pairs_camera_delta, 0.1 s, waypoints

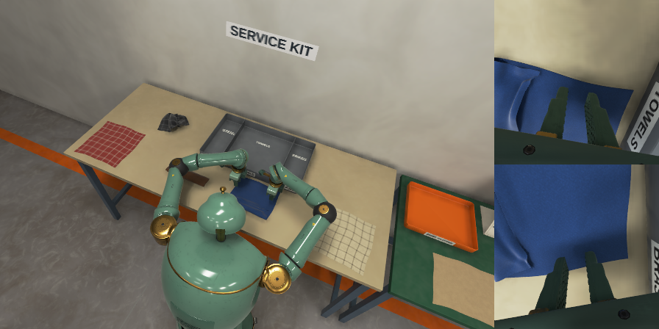R 131 163 1469, -6 62 78, 40 -70 59, 22. L -53 94 1508, -7 61 79, 40 -70 58, 22. Base. Camera 1287, 7 -62 -78

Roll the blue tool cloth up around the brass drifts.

R: position x=+19 y=-28 z=+31 rotation rx=+0.9 ry=+0.3 rz=-0.2 | L: position x=+20 y=-27 z=+31 rotation rx=+1.4 ry=+0.3 rz=-0.1 | base forward=+0 left=-1 turn_left=+0.0
